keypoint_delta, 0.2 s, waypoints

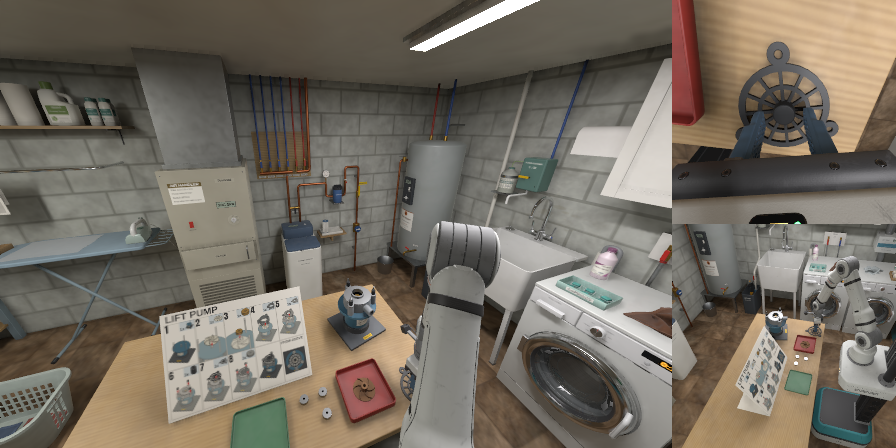R 267 746 467, 0 100 0, 85 0 53, 42. Base. Camera 780, 0 39 92, 100 0 0

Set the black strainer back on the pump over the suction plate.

R499514500502501500502500501 B500500500
